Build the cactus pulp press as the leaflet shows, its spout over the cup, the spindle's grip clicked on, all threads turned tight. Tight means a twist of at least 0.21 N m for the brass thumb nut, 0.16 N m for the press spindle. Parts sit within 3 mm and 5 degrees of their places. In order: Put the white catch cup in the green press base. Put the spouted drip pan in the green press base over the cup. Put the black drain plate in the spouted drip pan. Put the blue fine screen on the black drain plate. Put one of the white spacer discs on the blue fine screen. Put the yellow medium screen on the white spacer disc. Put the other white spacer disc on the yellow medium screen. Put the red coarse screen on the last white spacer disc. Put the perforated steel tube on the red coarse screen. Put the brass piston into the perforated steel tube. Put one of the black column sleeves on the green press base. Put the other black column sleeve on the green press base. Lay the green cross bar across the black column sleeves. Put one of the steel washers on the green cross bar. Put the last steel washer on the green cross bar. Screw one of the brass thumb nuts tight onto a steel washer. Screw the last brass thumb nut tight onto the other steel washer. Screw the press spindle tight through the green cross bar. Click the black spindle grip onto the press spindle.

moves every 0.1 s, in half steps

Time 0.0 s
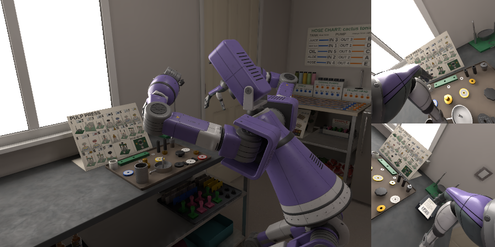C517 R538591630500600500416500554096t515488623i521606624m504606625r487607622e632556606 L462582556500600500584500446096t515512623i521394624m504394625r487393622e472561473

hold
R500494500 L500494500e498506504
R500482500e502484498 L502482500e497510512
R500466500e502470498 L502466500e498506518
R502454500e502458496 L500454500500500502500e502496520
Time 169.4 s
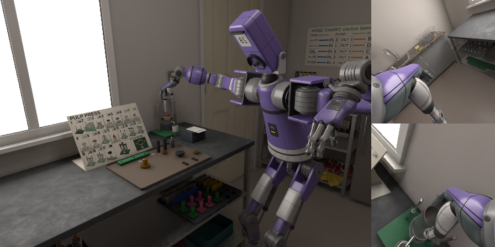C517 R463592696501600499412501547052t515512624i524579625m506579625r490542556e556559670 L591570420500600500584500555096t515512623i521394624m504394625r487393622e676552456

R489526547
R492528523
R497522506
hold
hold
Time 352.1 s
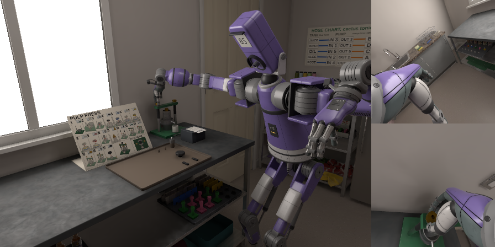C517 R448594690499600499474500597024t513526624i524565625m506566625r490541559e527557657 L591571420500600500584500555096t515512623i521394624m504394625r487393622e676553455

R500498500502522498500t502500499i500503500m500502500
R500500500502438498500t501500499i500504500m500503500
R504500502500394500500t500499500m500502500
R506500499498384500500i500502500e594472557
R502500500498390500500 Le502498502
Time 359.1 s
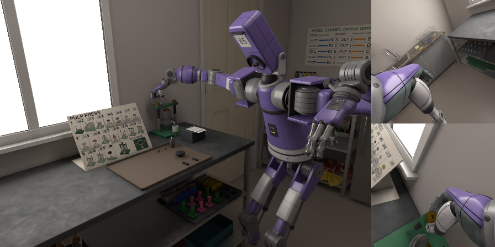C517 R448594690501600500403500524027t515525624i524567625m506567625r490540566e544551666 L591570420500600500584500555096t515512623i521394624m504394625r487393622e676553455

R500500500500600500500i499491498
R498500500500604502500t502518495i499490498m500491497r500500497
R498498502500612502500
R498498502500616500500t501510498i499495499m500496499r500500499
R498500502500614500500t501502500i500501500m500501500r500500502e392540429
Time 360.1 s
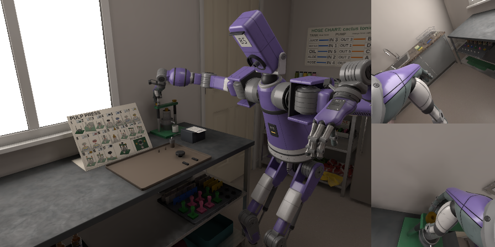C517 R448594690500600500455500589031t515523625i524568625m507568624r490540563e535554662 L591571420500600500584500555096t515512623i521394624m504394625r487393622e676553455

R500500498498390500500t499503499e563474530
R500500498498394502500t500505500i500497501m500498501r500500503
R500500500498400502500t500504501m500496501
R500498504498408502500t500498500i500496500
R498498502498460502500t500504499i499498499m500499499
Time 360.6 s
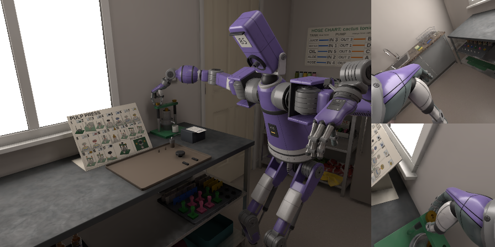C517 R449594690501600500402501518026t515526625i524568626m507566626r490540566e543551666 L591570420500600500584500555096t515512623i521394624m504394625r487393622e676553455

R498500498500532502500t501511497i499494498m500497498r500500497
R502498498500578500500t502519494i499492497m499494496e508490503
R500498498500596500500
R496498498500604502500t504518495i498489497m499491497r500500497
R496498500500608502500i498489497m500492498
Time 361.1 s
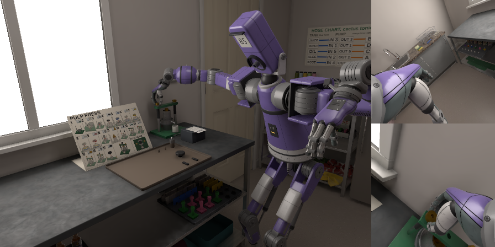C517 R449595690501600500430501571022t513528623i524566625m506564624r490540563e541551665 L591570420500600500584500555096t515512623i521394624m504394625r487393622e676553455

R496498500500614502500t503514497i499492498m500495499
R496498502502614500500t501505499i500498500m500499500r500500501
R498498500502602500500t501501499i500502500m500502499r500500502e398536426
R498500498502524500500t502501499i500504500m500503499
R498498500502438500500t502500500i500504500m500503500
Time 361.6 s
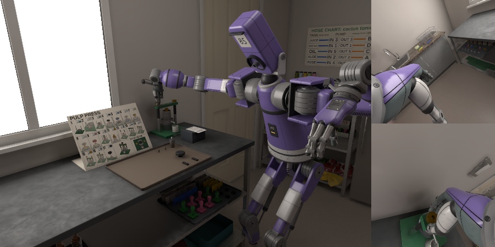C517 R448594690499600500499500600026t511525624i524566625m506567624r490540563e523559654 L591571420500600500584500555096t515512623i521394624m504394625r487393622e676553455

R504500502502396500500t502500500m500501500
R504500500500388500500
R500500498498388500500t500502499
R500498500498390500500t502500500m501501501r500500503
R500498502498400500500i500496500m501498501
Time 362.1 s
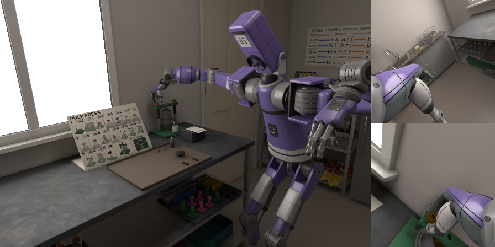C517 R448595690501600500422500563028t513525623i524568625m506567624r490540563e543549666 L591571420500600500584500555096t515512623i521394624m504394625r487393622e676553455

R500498504498406502500t501498501
R498498500498434502500t500501500i499500500m500501500
R500500500500504502500t501509499i499498499m500498499r500500499
R500500500500566500500t502517496i499494498m499495498r500500497e512490503
R500498500500592500500t502517496m499493498
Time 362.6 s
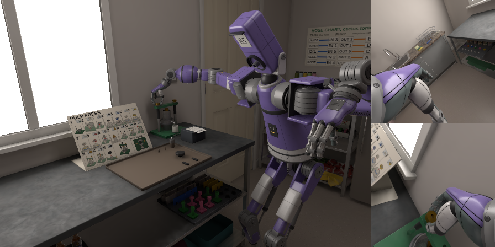C517 R449595690501600500406501535025t515527624i524567625m506567625r490540565e544549666 L591571420500600500584500555096t515512623i521394624m504394625r487393622e676553455

R498498500500600502500t502516496i499491498r500500497
R498498500500606502500m500493498r500500497
R498498500500610500500t502517495i499491498m500492497
R498498502500616500500t501509498i499496499m500496499r500500499
R498500504502618500500t501500500i500501500m500501500r500500502e383552420
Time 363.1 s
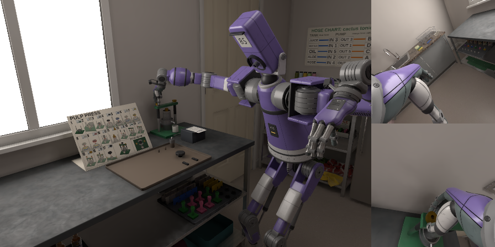C517 R448594690500600499475501597024t513526624i524565625m506565625r490541561e530556659 L591570420500600500584500555096t515512623i521394624m504394625r487393622e676553455

R500500500502560500500t502500500i500503500m500502500
R500498498502468498500t502500499i500504500m500503500
R504502502502406498500t501499500i500503500m500501500
R506500501500388500500m500501500
R504498498498386500500
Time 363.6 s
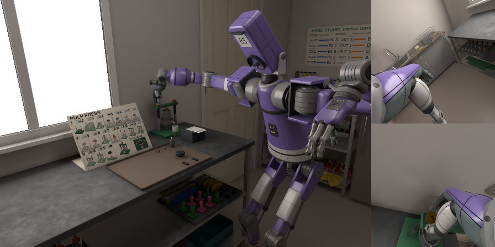C517 R448595690500600501451499587031t515523624i524568625m506568625r490541563e536552663 L591570420500600500584500555096t515512623i521394624m504394625r487393622e676553455

R500498498498392500500
R498500500498398500500t500505500i500497500m501496500r500500503e533494513
R500498502498404502500
R498498502498412502500t500501500
R498498500500440502500t500502500i499500500m500499500
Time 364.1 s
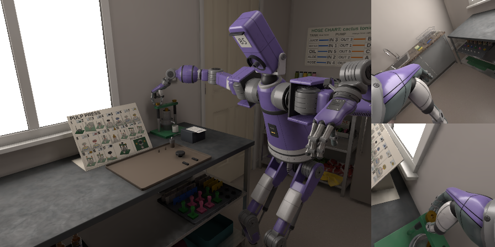C517 R449594690500600500403500524026t515526624i524568625m507566625r490540565e543550666 L591571420500600500584500555096t515512623i521394624m504394625r487393622e676553455

R498500498500474502500t501509498i499496499m499497499r500500499
Rt501518495i499493498m499494497r500500497
Rt502520494i499491498m500492497
R498498498500502500500i499490498m500492497r500500497
R498498498500528500500r500500497
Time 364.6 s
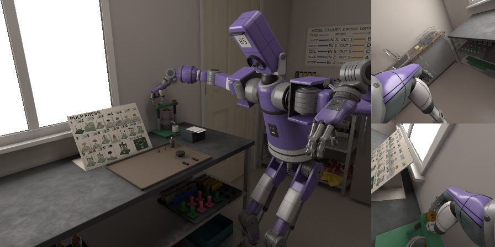C517 R448595690500600500400500505023t515528624i523567625m506565625r490541563e542551665 L591570420500600500584500555096t515512623i521394624m504394625r487393622e676553455

R500500500500564500500
R500500500500586500500t502519494r500500497
R500500498500594500500e490500497
R498500498500598500500r500501497
R496500500500606500500
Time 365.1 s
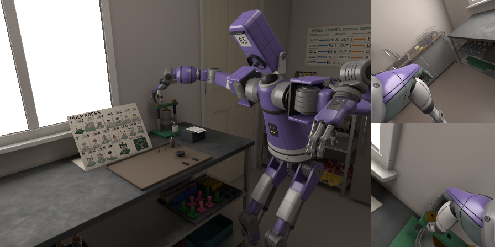C517 R449595690500600499430501571022t512528624i524566625m506564625r490541559e541550665 L591570420500600500584500555096t515512623i521394624m504394625r487393622e676552455

R498500502500610500500t504515496i499493498m500494498
R498498502502616500500t502506499i500498499m500498499r500500501
R498500502502608500500t501500500i500501500m500501500r500499502
R498500500502534500500t501500499i500503500m500502500
R500500500502446500500i500504500m500503500
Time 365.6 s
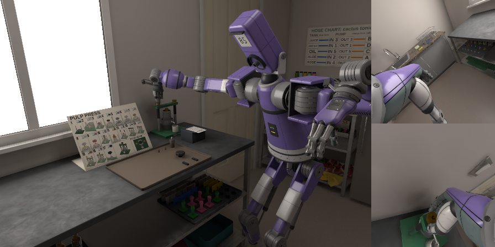C517 R448595690499600499504501600025t511525624i524565625m506565625r490541559e522559653 L591571420500600500584500555096t515512623i521394624m504394625r487393622e676552455

R504500502502398498500t502499500i500504501m500502500
R506498499500386498500t501500500i500503500m500502500e594444555
R502498498498390500500
R500500500498396500500t502501501i500499500r500500502
R500500502500402500500t502505500i500496500m500496500r500500507
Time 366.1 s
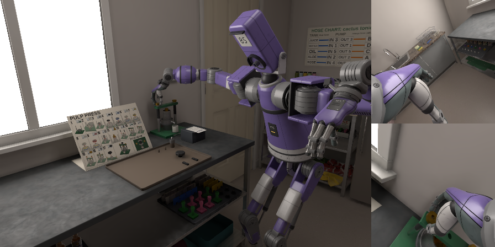C517 R448595689501600500419500559031t513523624i524570625m506569625r490541559e543548665 L591571420500600500584500555096t515512623i521394624m504394625r487393622e676552456

R500498504498408502500
R500498502498424502500t501502500i500498500m500499500
R500500502500482502500t500507498i500498499m500499499r500500501
R500500500500546500500t500515496i499495499m500496498r500500497
R500500500500584500500t501521494i499492498m500493497
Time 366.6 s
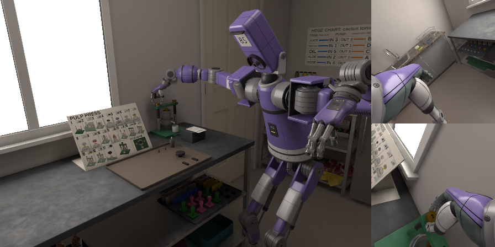C517 R449595690500600500404500530025t515526624i524567625m506566625r490540565e544548666 L591570420500600500584500555096t515512623i521394624m504394625r487393622e676552456

R498500500500594500500t502519495r500500497
R498500502500600502500t503519495i499491498m500491497r500500497
R498500502500608502500
R496500504500612500500t502514496i499494498m500494498
R496500504500614500500t501504499i500499499m500499499r500500501
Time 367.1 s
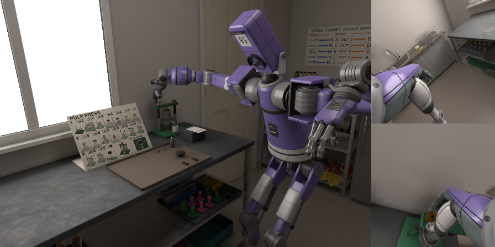C517 R448595690499600500457500590023t515526624i524565625m506565624r490541561e532554660 L591571420500600500584500555096t515512623i521394624m504394625r487393622e676552455

R500502502500594500500t501501499i500502500m500502500r500500502
R502502500500514498500t501501500i500504501m500503501
R502500500502434498500t501500500i500505501m500503501
R504498502502392498500m500502500e606432569
R506500497500386498500
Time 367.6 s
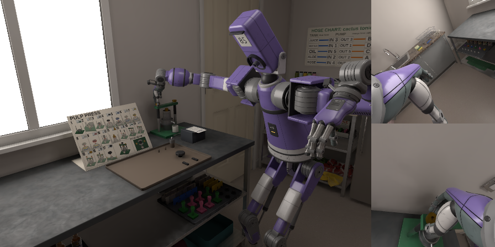C517 R448594690500600501461499592031t516522625i524568625m506568625r490541563e533553661 L591571420500600500584500555096t515512623i521394624m504394625r487393622e676553455

R504502500498392498500t499502499
R500500500498398500500t500503500i500499500m500499501r500500503
R500500500496404502500t500505500i500495500m500496501
R500498502498408502500t500499500
R498498502498432502500t500503499i499499500m500499499
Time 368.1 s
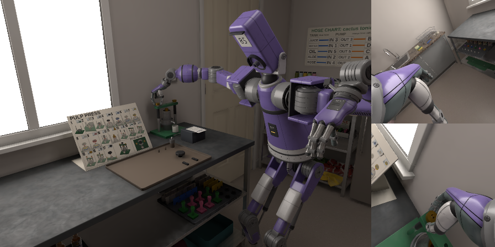C517 R449595690500600501403500525026t515526624i524567626m506567626r490540565e544548666 L591571420500600500584500555096t515512623i521394624m504394625r487393622e676553455

R498500500498498500500t501510498i499496499m500497498r500500498
R500500498498556500500t502518495i499493497m500495497r500500497
R502500498500586500500t502519495i499492498m500494498
R498500498500594502500t504519495i499490497m500492498r500500497e483504494
R496498498500602502500t504517495i498489497r500500497
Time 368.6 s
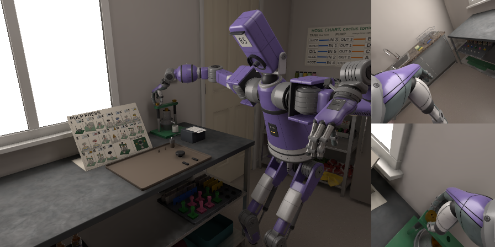C517 R449595690501600500422501562022t513529624i524567625m506565624r490541562e543546665 L591570420500600500584500555096t515512623i521394624m504394625r487393622e676553455

R496498500500608502500
R496498502500614500500t503511497i499494498m500496498r500500499
R496500502500618500500t501503500i501500500m500500499r500500501
R498502500500584500500t501501500i501503501m500502500r500500502
R498502498502496500500t502502500i500505501m500504501
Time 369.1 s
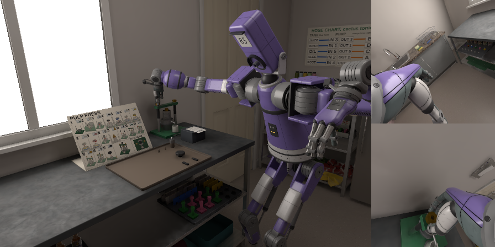C517 R448595690499600499503501600025t510525624i524565625m506565624r490541561e522561653 L591571420500600500584500555096t515512623i521394624m504394625r487393622e676553455

R498500500504422500500t502500499i500504500m500503500
R504498500502390498500i500503500m500502500e603420566
R504498498498386498500t501501499
R502500500496394500500
R500500502498400502500t502500501i499498500m500499501r500500504
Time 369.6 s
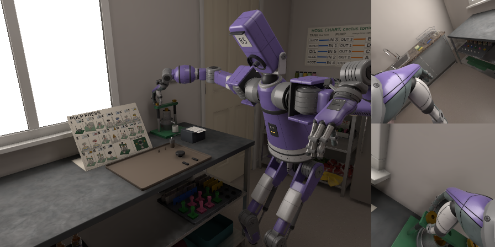C517 R448595690501600500425501566030t513524624i524570625m506568625r490541562e541546665 L591571420500600500584500555096t515512623i521394624m504394625r487393622e676553455

R500498502498406502500t502499501i499495500m500496501
R500498502498408502500t502501500i499499500m500500501
R498500500500444502500t501508498i499496499m500497498r500500499
R500500500500510502500t502516496i499494498m500494497r500500497
R500498500500566500500t501517496i499493498m500493497e510484501
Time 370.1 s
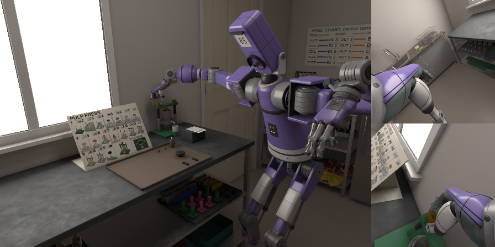C517 R448595690500600500402500521026t515526624i523566625m506566624r490541564e544547666 L591570420500600500584500555096t515512623i521394624m504394625r487393622e676553455

R500498500500590500500t502515497m500495499r500500497
R498498500500596500500t502515496i499493498m499493497r500500497
R498498500500602500500t502517495i499492498m499492497
R498498502500608502500r500500497
R498498504502612502500t501509498i500496499m500496499r500500499
